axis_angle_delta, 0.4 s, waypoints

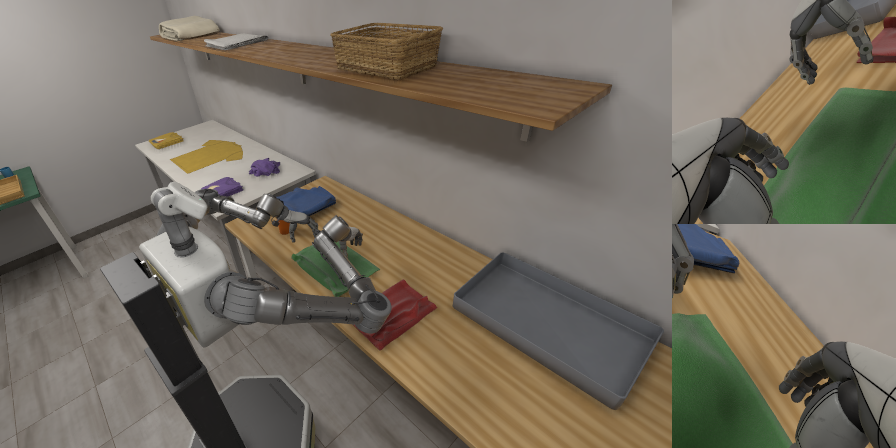R 636 -77 135, 4 1 -100, 93 37 4, 81, tips 11 3 134, 25 100 135, 6 100 135, -12 100 132. L 567 138 137, 5 -2 -100, -89 46 -6, 82, tips 11 -2 134, 25 -100 136, 7 -100 135, -12 -101 131. Base. Camera -160 -964 1131, 52 62 -58, 72 -69 -9

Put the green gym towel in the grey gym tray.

right position: 3.2 1.2 -0.3; rotation: 0.03 -0.01 1.00 16.0; gripper: 8.7; thumb: 0.0 -0.3 0.0; index: 0.0 0.3 0.0; middle: 0.0 0.3 0.0; ring: 0.0 0.3 0.0
left position: -0.6 -1.4 0.1; rotation: -0.01 0.02 -1.00 16.2; gripper: 8.7; thumb: 0.0 0.3 0.0; index: 0.0 -0.3 0.0; middle: 0.0 -0.3 0.0; ring: 0.0 -0.3 0.0
base: 0.0 0.0 0.0
